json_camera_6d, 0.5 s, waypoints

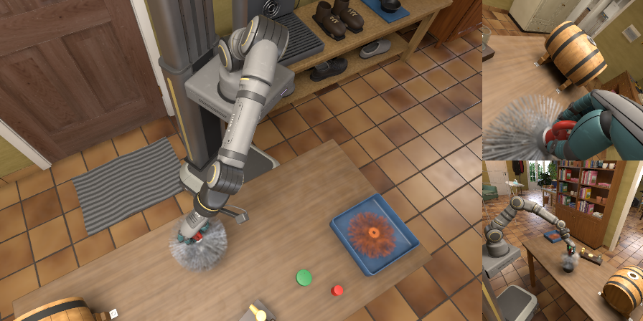R -112 192 775, 0 49 87, -81 51 -29, 15, tips 10 24 104, 17 50 105, 4 53 105. Base. Camera 956, 0 -49 -87
{"arm": {"position": [-0.112, 0.192, 0.775], "rotation": [0.583, 0.708, -0.398, -0.812, 0.508, -0.286], "gripper": 0.015, "thumb": [0.010, 0.024, 0.104], "index": [0.017, 0.050, 0.105], "middle": [0.004, 0.053, 0.105]}, "base": [0.000, 0.000, 0.000]}

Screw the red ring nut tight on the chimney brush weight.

{"arm": {"position": [-0.113, 0.190, 0.776], "rotation": [0.339, 0.824, -0.453, -0.941, 0.293, -0.171], "gripper": 0.001, "thumb": [0.017, 0.048, 0.095], "index": [0.017, 0.036, 0.099], "middle": [0.004, 0.042, 0.100]}, "base": [0.000, 0.000, 0.000]}
